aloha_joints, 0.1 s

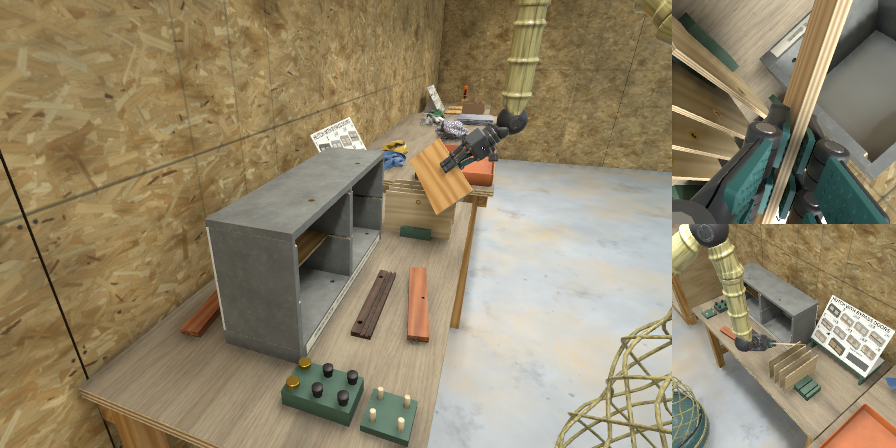R joints 142 35 -40 127 -55 50 -108, 537 -600 277, 75 1 -66, 60 40 69, 6. Torso joints 797. Base. Camera 696 654 632, 16 -90 -42, -99 -17 -1
[2.472, 0.619, -0.698, 2.222, -0.967, 0.865, -1.888, 0.05, 0.797, 0.000, 0.000, 0.000]

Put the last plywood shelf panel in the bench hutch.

[2.393, 0.699, -0.566, 2.258, -0.778, 1.026, -2.012, 0.00, 0.796, 0.000, 0.000, 0.000]
